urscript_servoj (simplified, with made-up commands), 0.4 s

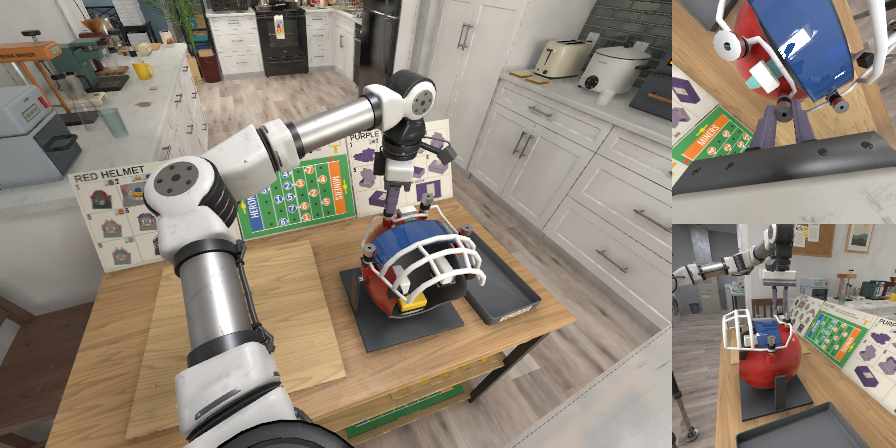R joints -7 103 79 95 77 100 32, 625 -347 321, 0 0 -100, -85 53 0, 22. Torso joints 688. Base. Head -25 43. Camera 245 -36 705, 66 -31 -68, -43 -90 0
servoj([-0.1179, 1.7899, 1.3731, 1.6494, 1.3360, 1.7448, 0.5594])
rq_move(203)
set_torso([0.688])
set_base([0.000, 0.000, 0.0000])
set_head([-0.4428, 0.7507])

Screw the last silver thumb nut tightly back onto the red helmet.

servoj([-0.1161, 1.7771, 1.3623, 1.6458, 1.3388, 1.7611, 0.7437])
rq_move(254)
set_base([0.000, 0.000, 0.0001])
set_head([-0.4456, 0.7504])
